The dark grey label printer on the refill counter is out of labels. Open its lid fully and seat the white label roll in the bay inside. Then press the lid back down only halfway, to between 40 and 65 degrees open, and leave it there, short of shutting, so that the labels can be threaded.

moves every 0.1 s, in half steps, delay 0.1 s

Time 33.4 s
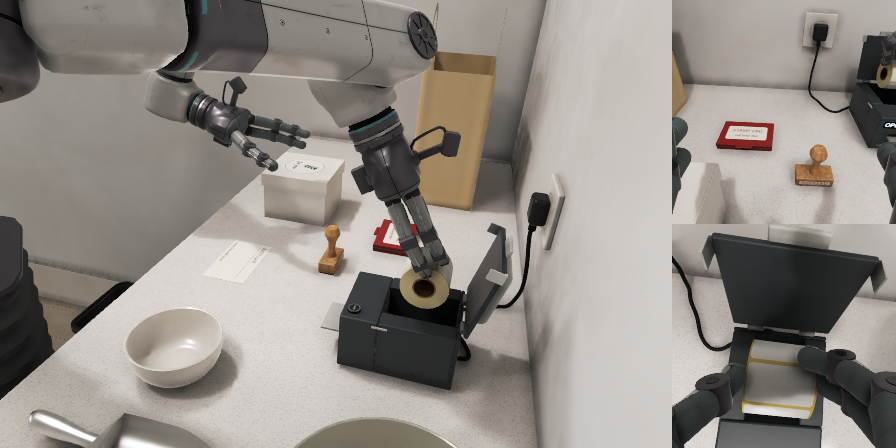C528 R531581378547587484487489402041t500465645i512518645m488529647e444510316 L479577454592531475473500404126t500575646i512426647m488426647e360524530

Rt500507499i500501500m500489498
Rt500512498i500497499m500487497
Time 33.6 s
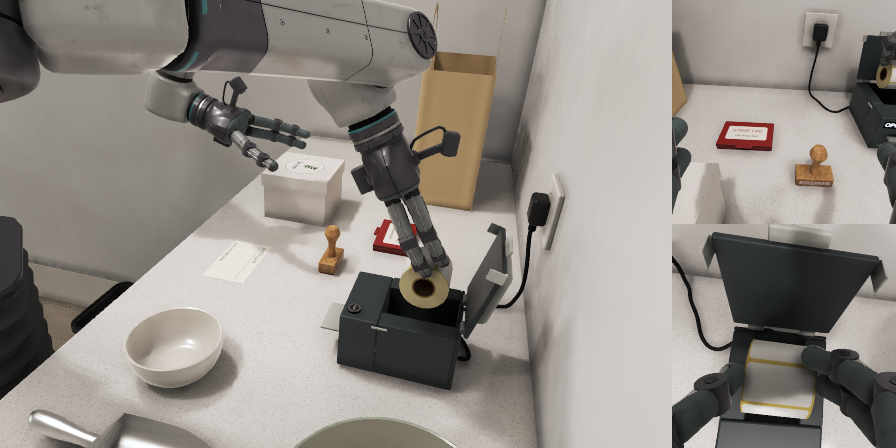C528 R531581378547587484487489402043t500464646i512520646m488528647e444510317 L479577454592531475473500404126t500575646i512426647m488426647e360524529

Rt500514497i500495498m500487497
hold
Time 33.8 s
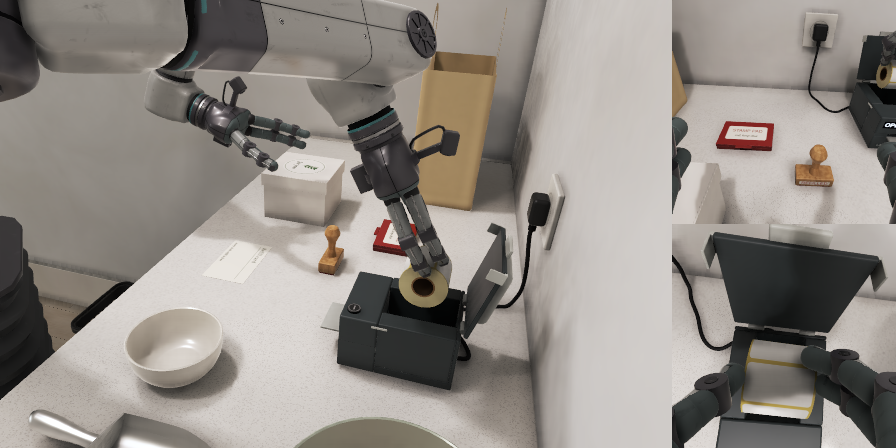C528 R531581378547587484487489402041t500465646i512519645m488528647e444509317 L479577454592531475473500404126t500575646i512426647m488426647e360524529

R497502499t500510498i500499500
R497512499500498500500t500508499i500502501m500487497
